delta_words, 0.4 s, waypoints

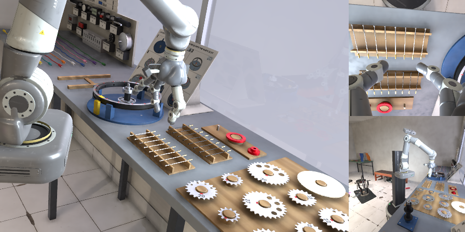R 29 424 1076, -4 100 6, -60 -8 80, 56, tips 0 -50 176, 30 124 157, 0 30 178, -30 125 157. Base. Camera 552, 6 38 92, 99 -15 0

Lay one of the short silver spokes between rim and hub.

R right 34 down 16 near 58 tipleft 1 close 33t500519500i500500500m500485500r500500500 B500500500
